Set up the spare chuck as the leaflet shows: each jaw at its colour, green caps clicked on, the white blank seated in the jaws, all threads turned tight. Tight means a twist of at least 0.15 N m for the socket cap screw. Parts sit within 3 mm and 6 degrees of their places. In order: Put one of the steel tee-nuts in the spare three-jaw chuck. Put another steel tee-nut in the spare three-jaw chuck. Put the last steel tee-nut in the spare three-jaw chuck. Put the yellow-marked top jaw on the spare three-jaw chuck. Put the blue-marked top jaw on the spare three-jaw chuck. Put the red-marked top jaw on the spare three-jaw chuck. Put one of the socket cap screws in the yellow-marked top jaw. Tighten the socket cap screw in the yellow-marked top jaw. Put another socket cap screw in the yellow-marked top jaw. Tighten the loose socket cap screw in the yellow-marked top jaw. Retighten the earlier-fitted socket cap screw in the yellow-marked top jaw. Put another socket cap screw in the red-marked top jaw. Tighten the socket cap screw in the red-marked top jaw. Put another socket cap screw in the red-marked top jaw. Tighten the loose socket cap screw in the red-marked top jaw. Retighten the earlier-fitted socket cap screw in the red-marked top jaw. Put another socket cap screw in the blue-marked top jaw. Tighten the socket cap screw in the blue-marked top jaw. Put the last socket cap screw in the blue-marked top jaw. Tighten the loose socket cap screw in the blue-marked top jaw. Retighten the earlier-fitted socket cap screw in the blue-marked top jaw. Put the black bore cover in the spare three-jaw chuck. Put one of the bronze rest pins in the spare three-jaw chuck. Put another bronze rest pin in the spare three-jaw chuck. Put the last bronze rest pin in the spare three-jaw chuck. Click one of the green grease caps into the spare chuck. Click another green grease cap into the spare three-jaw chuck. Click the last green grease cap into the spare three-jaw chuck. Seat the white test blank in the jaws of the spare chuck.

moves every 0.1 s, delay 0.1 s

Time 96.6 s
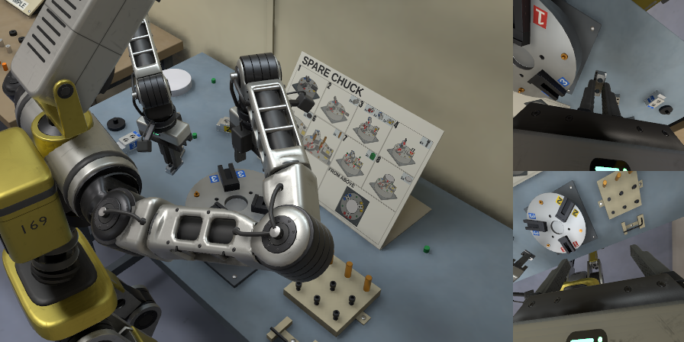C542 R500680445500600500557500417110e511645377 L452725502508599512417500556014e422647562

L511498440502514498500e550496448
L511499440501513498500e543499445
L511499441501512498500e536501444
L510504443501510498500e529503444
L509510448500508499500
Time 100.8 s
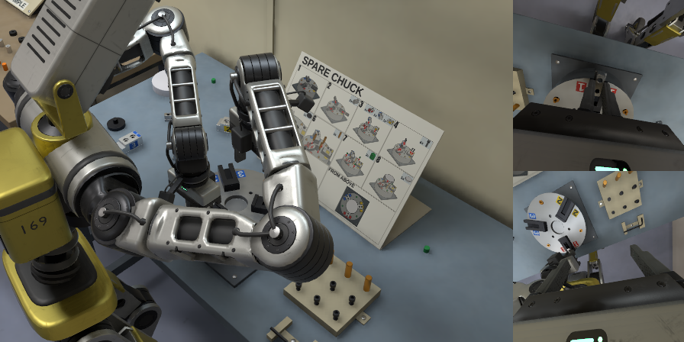C542 R500680445500600500557500418110e511645377 L468732466499600500430500572014e452656533

L505501504
L505501504
L505501504
L505501504
L504501504
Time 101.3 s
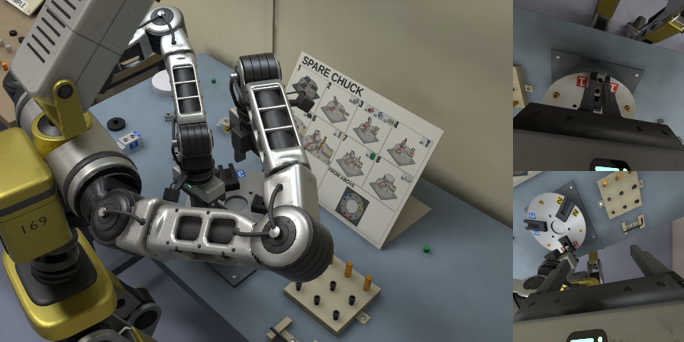C542 R500680445500600500557500418110e511645377 L470732468499600500430500572014e451656534

L504501504
L505501504
L504501504
hold
hold
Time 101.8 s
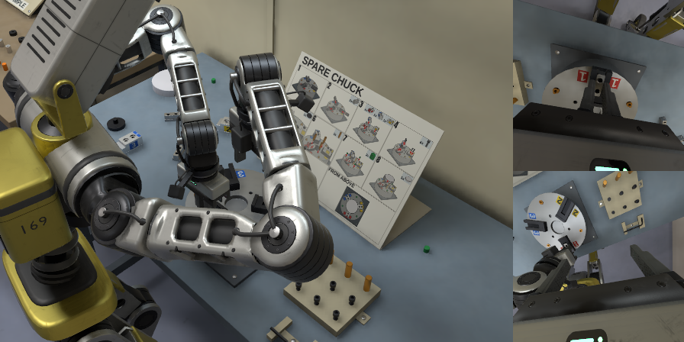C542 R500680445500600500557500418110e511645377 L472732470499600500430500572014e451656536

L500500500
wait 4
L500500500500500500512
hold
hold
hold
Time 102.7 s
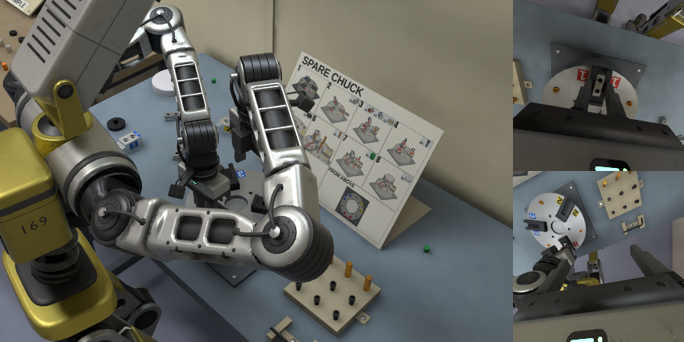C542 R500680445500600500557500417110e511645377 L472732470500600500430500572026e451656536

L500498500
L500494500
L499490504
L497486511500501500500
L494488524500502500500
L489495542500504500500
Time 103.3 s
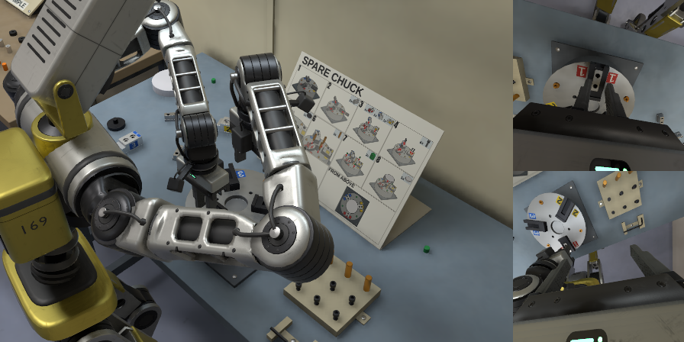C542 R500680445500600500557500418110e511645377 L471728472500600500431500572026e449654538

L486502554500506500508
L485507557500508500500
L485509556500509500500
L485509556501510500500
L484509556501511500500
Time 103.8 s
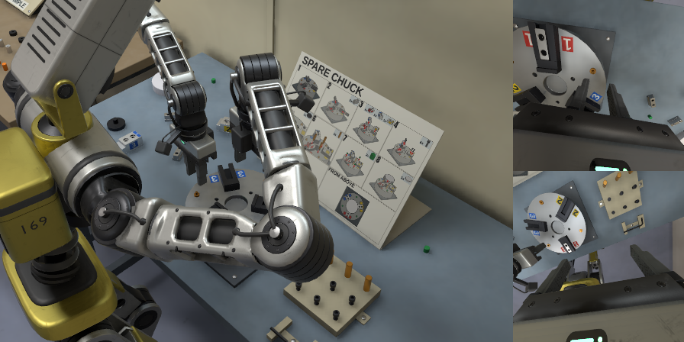C542 R500680445500600500557500418110e511645377 L464729499500600499440501580034e429655560

L484510556501511501500e450505526
L485510557500511500500e449506520
L485509557500512500500e450507515
L485509557501513500500
L486509556501512500500
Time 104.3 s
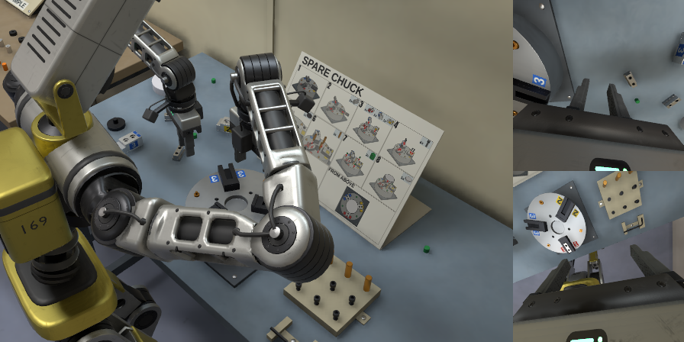C542 R500680445500600500557500418110e511645377 L456734530500600499458501591034e401659574

L485509556501512500500
L485510557501512500500
L485510557500511500500
L485509556500510500500e476504498
L485509556501508500500
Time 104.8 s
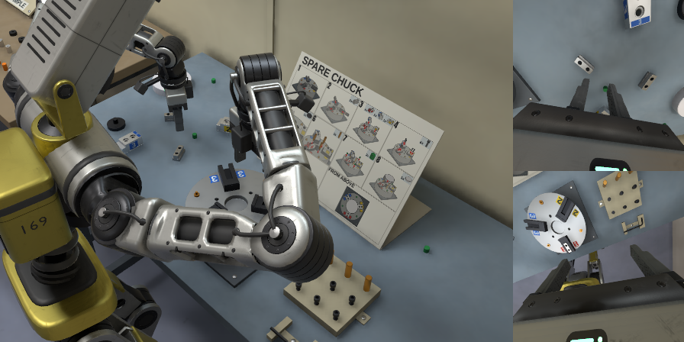C542 R500680445500600500557500417110e511645377 L447739561500600499479501598034e379664575

L485509555501507500500
L487511547500506500500
L492513533
L496511518501502500500
hold
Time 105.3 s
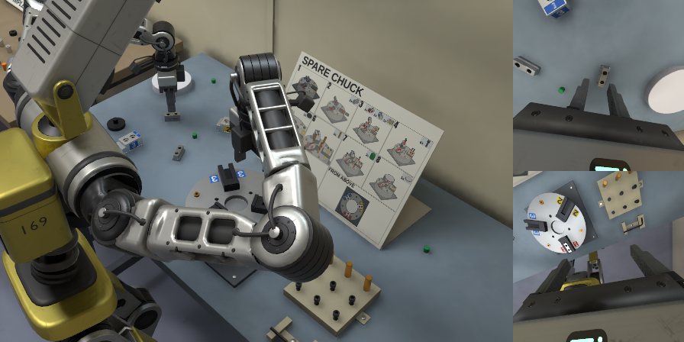C542 R500680445500600500557500417110e511645377 L440745587500600499490501599034e373667575

hold
hold
L500500500
L500501500
L499507499
